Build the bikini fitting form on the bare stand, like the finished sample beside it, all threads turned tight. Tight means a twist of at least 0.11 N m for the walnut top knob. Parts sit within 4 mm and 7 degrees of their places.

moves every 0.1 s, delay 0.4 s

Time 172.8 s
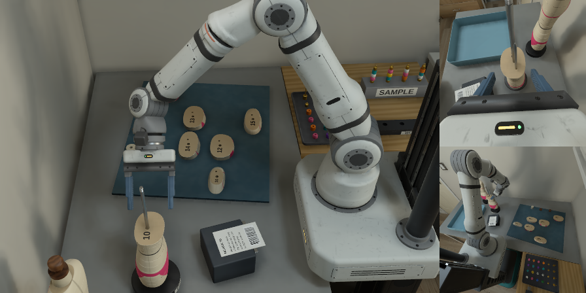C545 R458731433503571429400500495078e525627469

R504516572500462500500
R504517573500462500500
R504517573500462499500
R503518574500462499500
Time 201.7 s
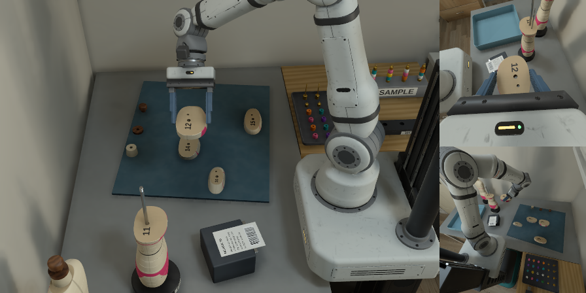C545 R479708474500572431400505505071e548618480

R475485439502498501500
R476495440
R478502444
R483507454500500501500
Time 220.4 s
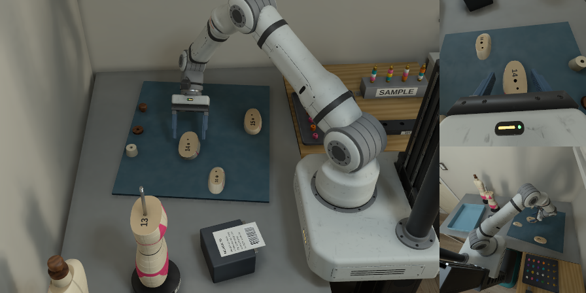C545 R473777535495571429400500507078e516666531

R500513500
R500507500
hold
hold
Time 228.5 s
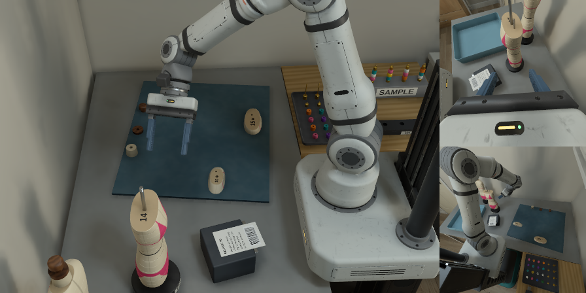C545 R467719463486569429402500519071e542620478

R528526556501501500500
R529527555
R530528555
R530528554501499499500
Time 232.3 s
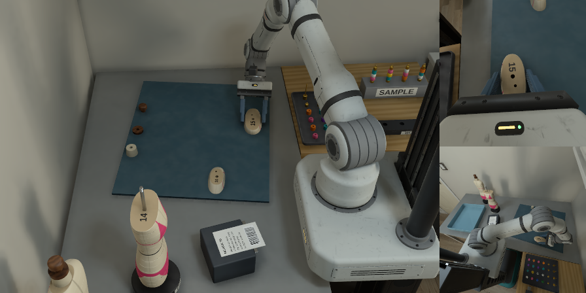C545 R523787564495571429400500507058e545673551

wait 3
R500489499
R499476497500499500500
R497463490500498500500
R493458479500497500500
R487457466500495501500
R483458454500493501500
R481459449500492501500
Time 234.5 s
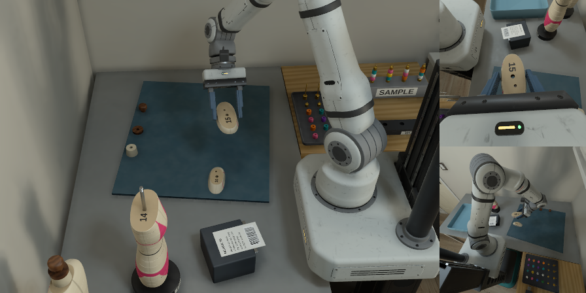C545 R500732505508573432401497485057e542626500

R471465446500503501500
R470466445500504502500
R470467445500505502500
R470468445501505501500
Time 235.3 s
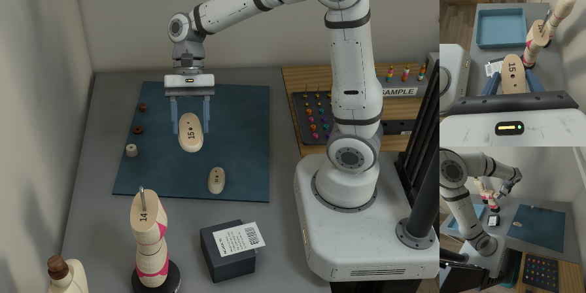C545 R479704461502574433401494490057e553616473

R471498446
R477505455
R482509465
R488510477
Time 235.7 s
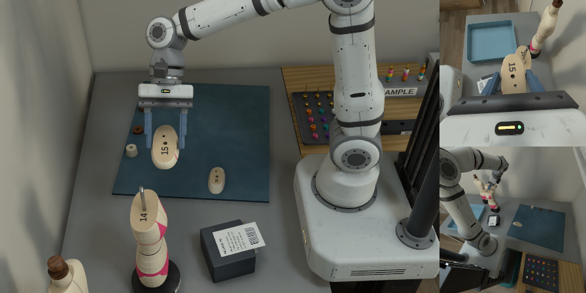C545 R467694438497576435400494498057e555616468

R493510486
R496506494
hold
hold
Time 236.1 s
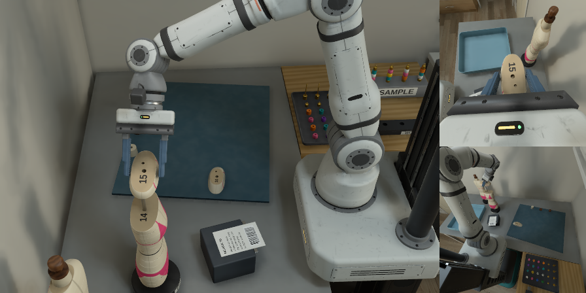C545 R459697421496575434400493499057e548617464

hold
R501501499
R501502499
R501506499
R501509500
R501511500
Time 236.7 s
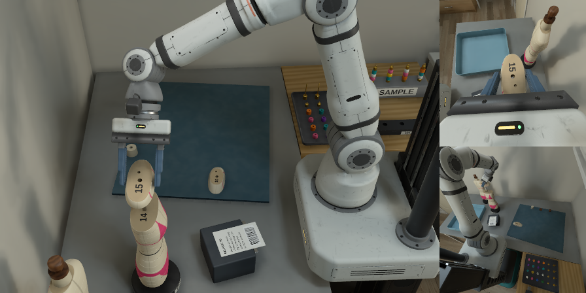C545 R457699418495575434400493499057e545618463

R500512500500501499500
R500515500496501496500
R500518500493500493500
R499522501
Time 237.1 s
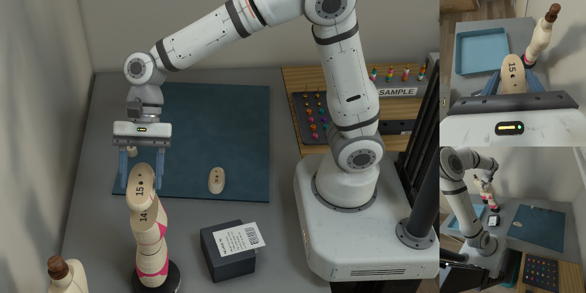C545 R457701418495575434400493499057e544618463

R500524501498500498500
R501522500
R500519500
R499513500
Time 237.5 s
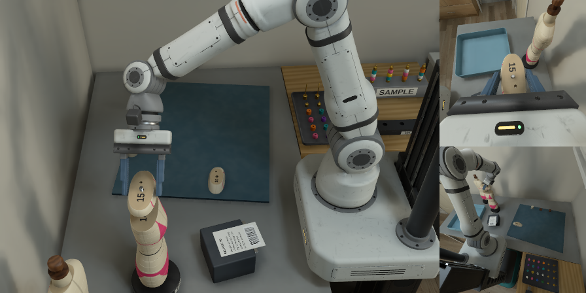C545 R457707418498572431400498500057e539620463

R500509500
hold
hold
hold
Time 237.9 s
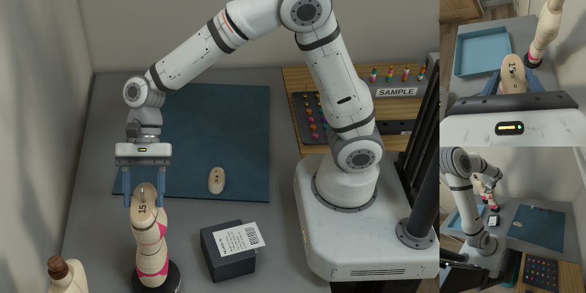C545 R457716418500571429400500500057e534622463

R500501501500500500514
R500500501
hold
hold
hold
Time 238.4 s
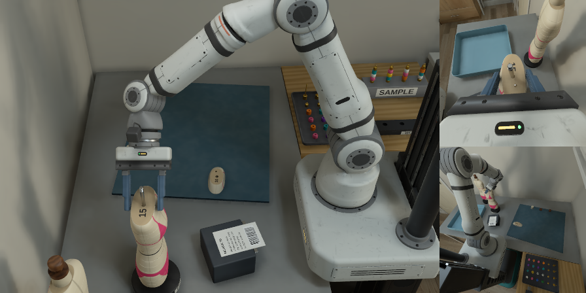C545 R457718418500571429400500500057e533623463

hold
R500493509
R501486521
R502479539500502500500
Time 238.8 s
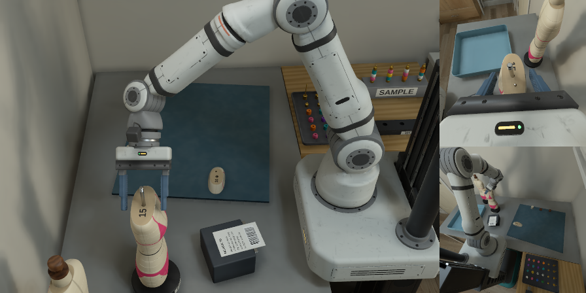C545 R457718418500571429400500500071e533623463

R503479552501504500490
R506488560502509500500
R511502563503514499500
R516515562503516499500
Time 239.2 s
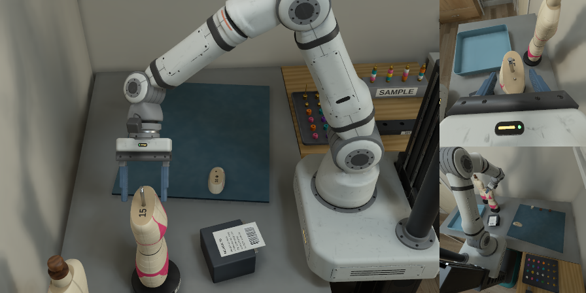C545 R457715424499571429400500501071e534622464

R518525560503515499500
R521533556502512499500
R523538553502509499500
R525542549
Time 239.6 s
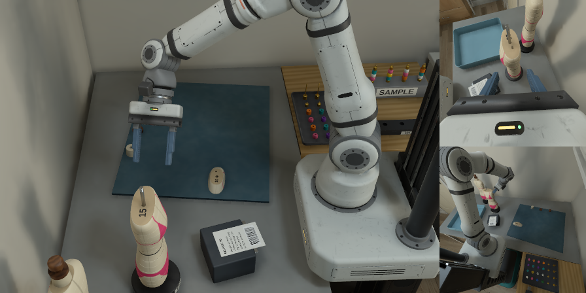C545 R460712448489572432401500515061e542619471

R527545545501501500500
R528548541500498500500
R529550537500495500500
R529551534499492500500
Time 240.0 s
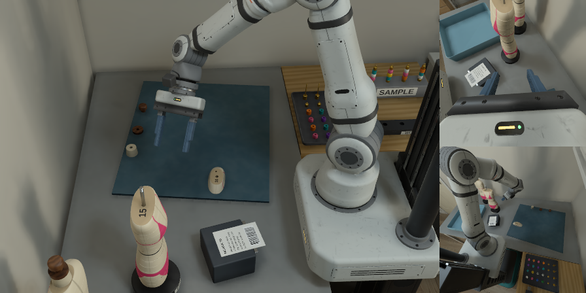C545 R469725471480574436405500531061e544619478

R529553531498490500500
R529553529498489500500
R528552525498488500500
R522548518499490500500
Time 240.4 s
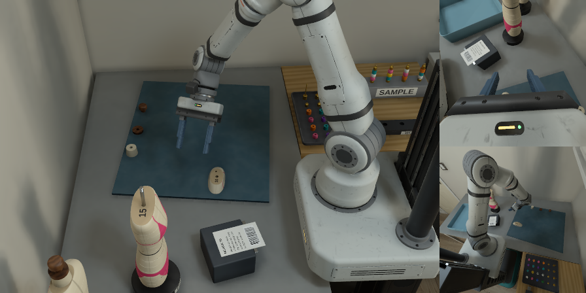C545 R480744487482573435404500527061e536625491

R515542512500493500500
R508531507
R504520503500498500500
R501510501
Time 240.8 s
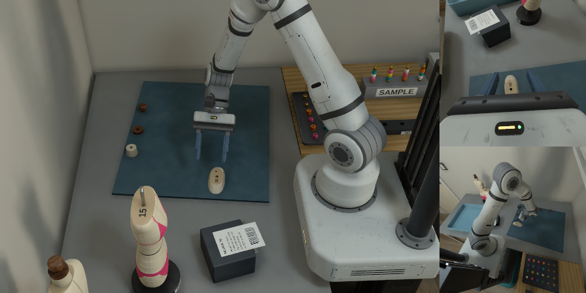C545 R491765498492571430401500511061e526638510

hold
hold
hold
hold
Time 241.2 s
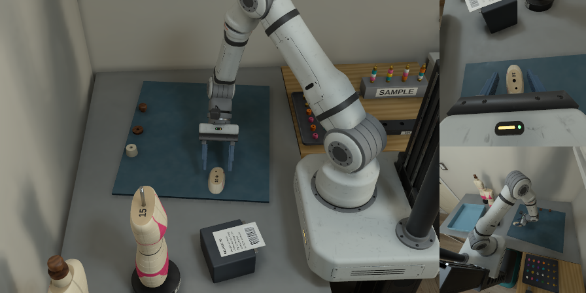C545 R494777501496570429400500506061e521649519

R499507500500501500500
R498514500
R498518500
R499517500
R500515499
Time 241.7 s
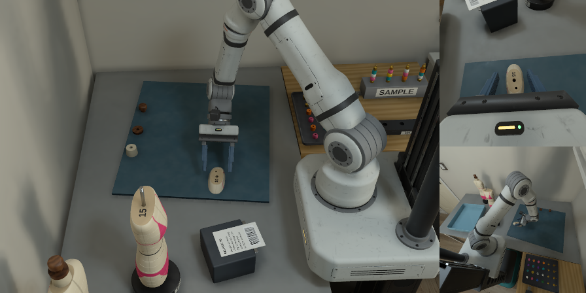C545 R494777501496571429400500506061e520649519

R501512499
R500507500
hold
hold
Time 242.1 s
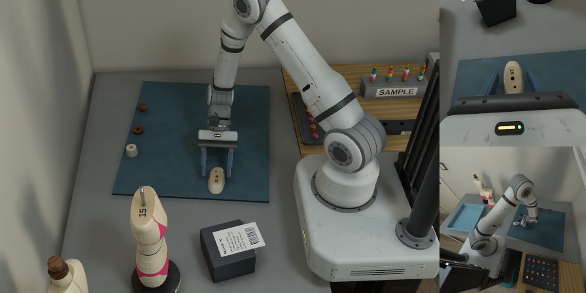C545 R494784501495570429400500507061e517654522

R500501501501500500483
hold
hold
hold
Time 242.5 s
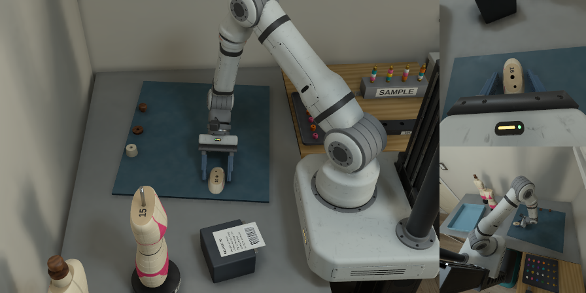C545 R494787501495570429400500507061e516657523

hold
hold
R500501500500500500496
hold
hold
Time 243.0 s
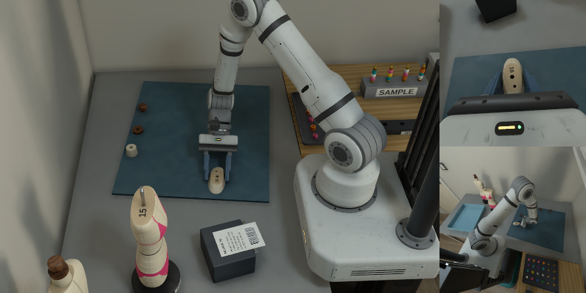C545 R494787501495571429400500507048e516657523

R500489499
R499475498500499500500
R498459492500496500500
R497451485500492500500
R495445476500486501500
R494442468500482501500
R492440464499482501500
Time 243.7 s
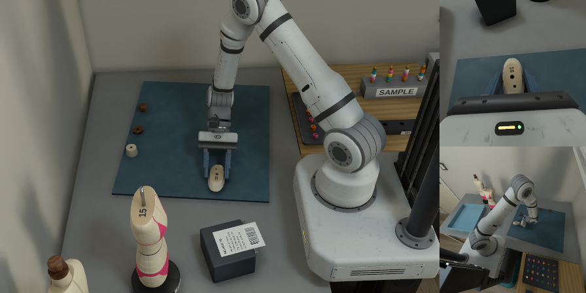C545 R494782501495571429400500506048e518653521

R491440463499483501500
R490441462499484501500
R488442462500486501500
R487442461499489501500
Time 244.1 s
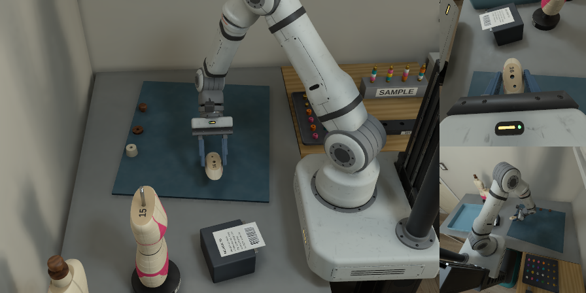C545 R492761492507571430401499489048e523638505

R485443461499492501500
R483444460499496501500
R480445459500501502500
R476447457501508502500
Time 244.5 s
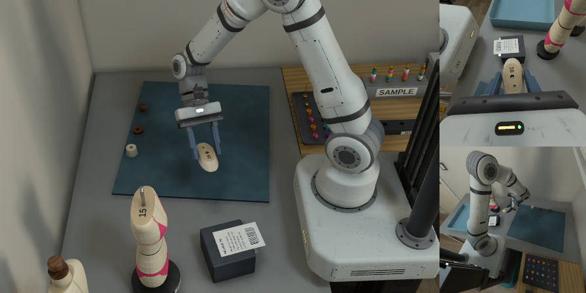C545 R488737476522572434406498467048e531626487

R473451456501514502500
R467458453501522503500
R463466450501527503500
R464479446501523502500
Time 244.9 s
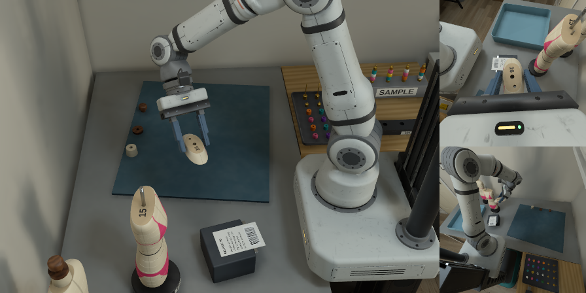C545 R481714460525573436408496461048e541620475

R468492446501515501500
R474504454
R481510465
R489512477
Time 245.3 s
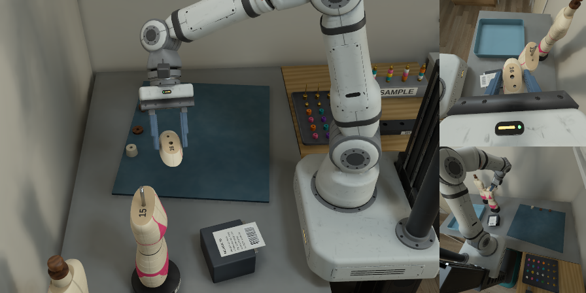C545 R469696441505575434401494486048e551616468

R493512486
R496508493
hold
hold
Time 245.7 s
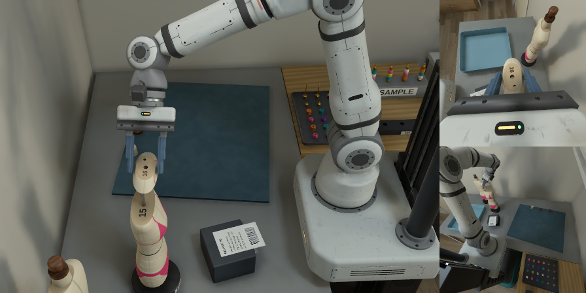C545 R459696422496576435400493499048e548617464

hold
hold
R501501501
R501502501
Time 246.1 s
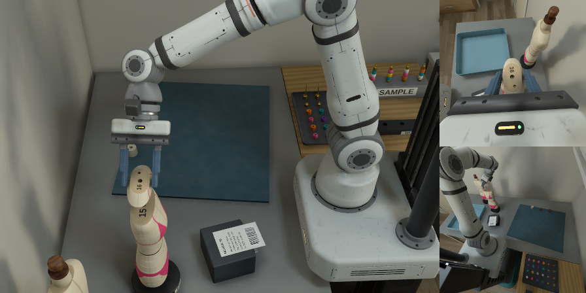C545 R457699418495575434400493499048e545618463

R501506500
R501510500
R501511500
R500511500499500499500
R500514501496500496500
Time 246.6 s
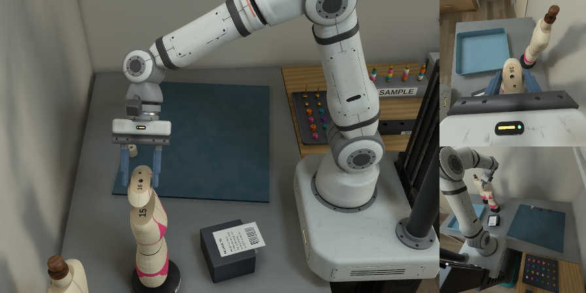C545 R457699418495575434400493499048e545618463

R500518501493500493500
R500522501
R500522501498500498500
R500517501
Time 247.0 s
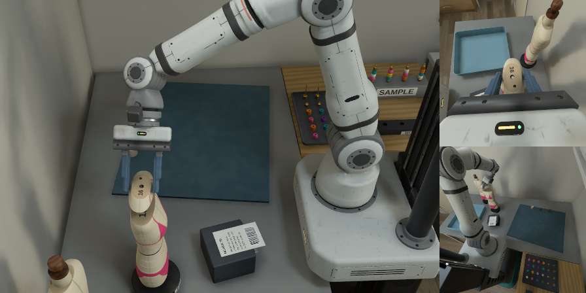C545 R457704418496575434400494499048e543619463

R500511501
R500505501
hold
hold
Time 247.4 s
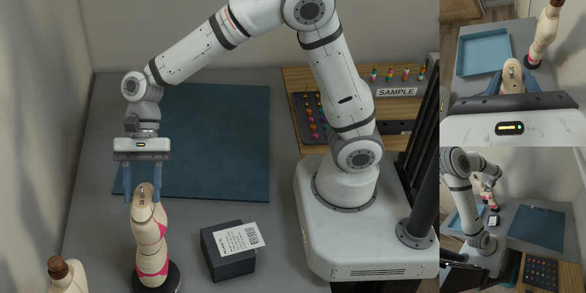C545 R457713418500571429400500500048e536621463

R500501501501500499514
R500500500
R500500500500500500500
R500499500
hold
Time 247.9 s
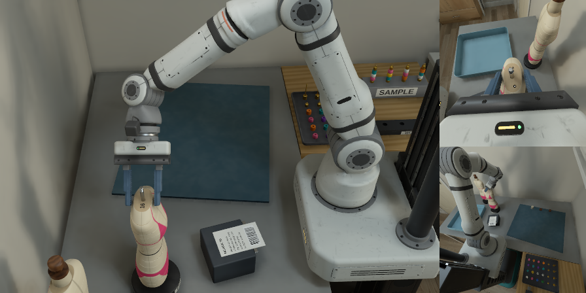C545 R457714418500570429400500500048e534622463

hold
hold
R500493510
R500486522
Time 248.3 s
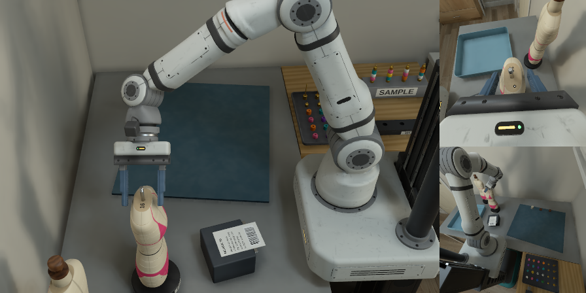C545 R457714418500570429400500500062e534622463

R500479539
R500478552501501500485
R499486562502502500500
R498498565502504500500
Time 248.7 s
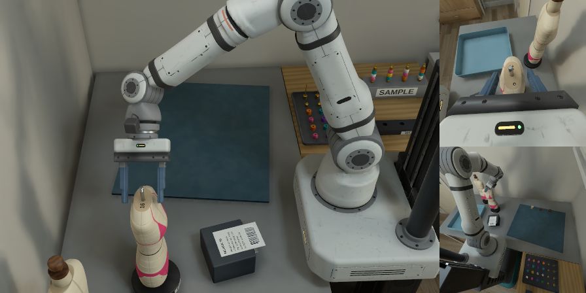C545 R457712421500571429400500500062e535622464

R495512565502507499500
R492522564503510499500
R489530562503514499500
R486534560503517500500
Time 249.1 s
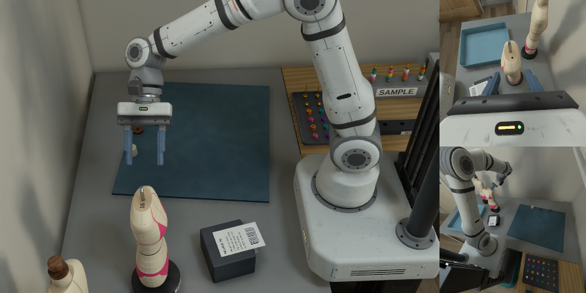C545 R457706442499572430400500502051e538620470

R483538558502519500500
R481541556502521500500
R480543555502523499500
R480544553502524499500
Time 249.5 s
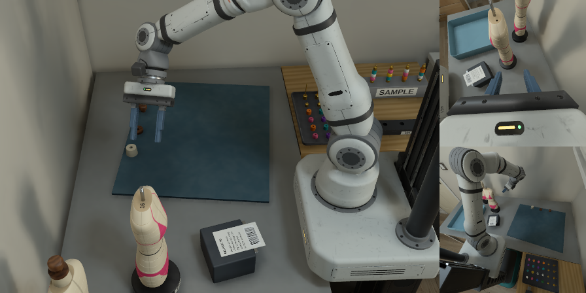C545 R453715468488574433402500518047e535623479

R479545552502525499500
R478546551502526499500
R478547550502526499500
R478548550502527499500
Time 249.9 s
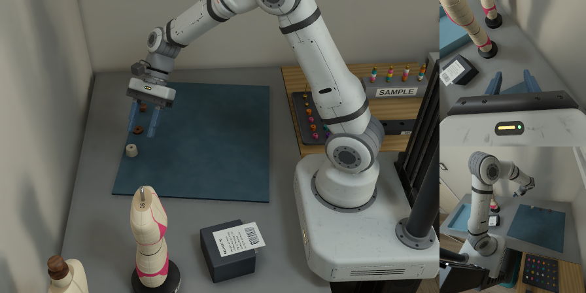C545 R445731491470575441411500546047e528629489

R478548548501527499500
R480548545501526499500
R484545536501520499500
R489541525501515500500
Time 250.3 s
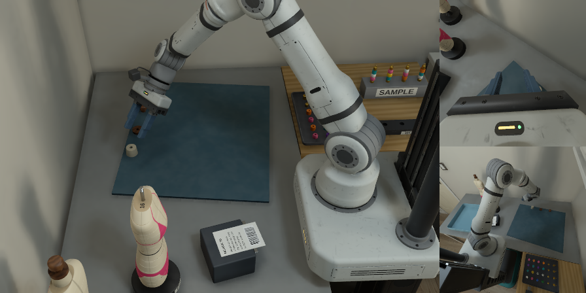C545 R436749511453577456432500573047e520638500

R494531513501509500500
R498521506
R499510501
hold
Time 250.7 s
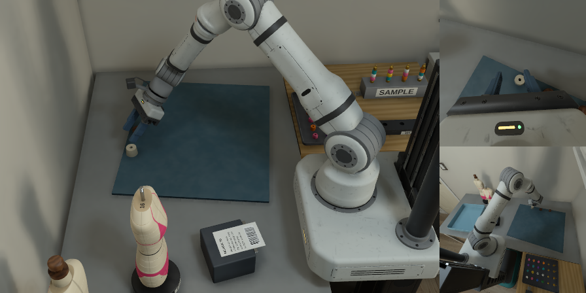C545 R429768528443578473458501591047e512650509

hold
R500500500
R500502500500500500497
R499508500
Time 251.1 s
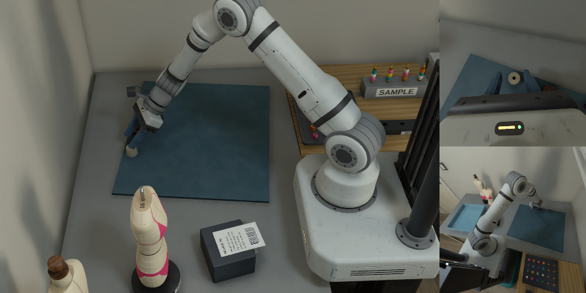C545 R428775530441578477463500593047e508656512

R498515500
R498519501
R499520501
R500517500
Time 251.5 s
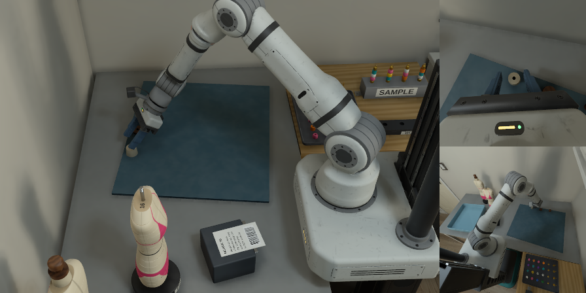C545 R427776530441578477463500593045e507656512

R500514500
R500508500
hold
hold
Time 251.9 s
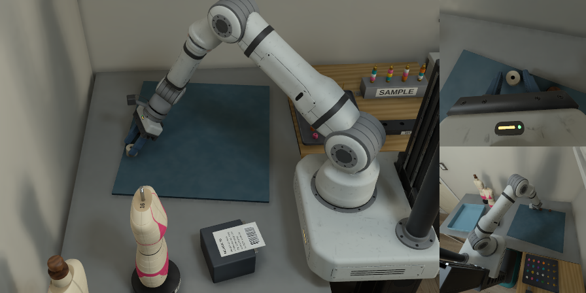C545 R427784531441578477463500593044e505661514

R501500500500500500485
hold
hold
hold
hold
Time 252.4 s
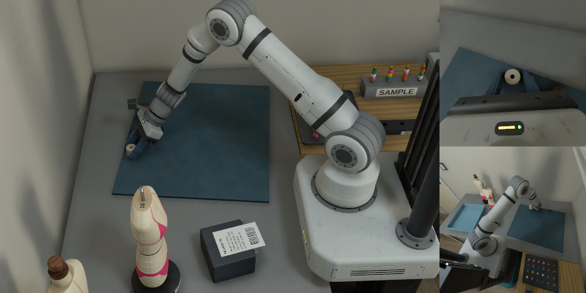C545 R427787531441578477463500593044e503664515

hold
R500487499
R500474497
R502461489501497500500
R505457478501493500500
R509454464500488499500
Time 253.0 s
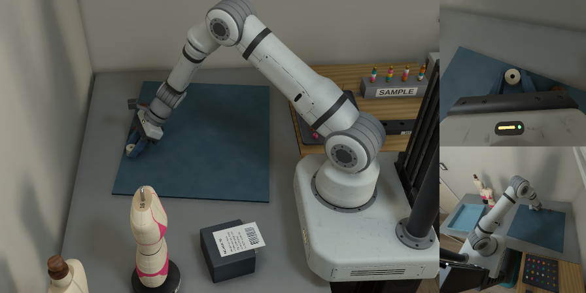C545 R427787531441578477463500593034e503664515

R512454452500484499500
R513454447501482500500
R513453445501481500500
R514453446501481500500
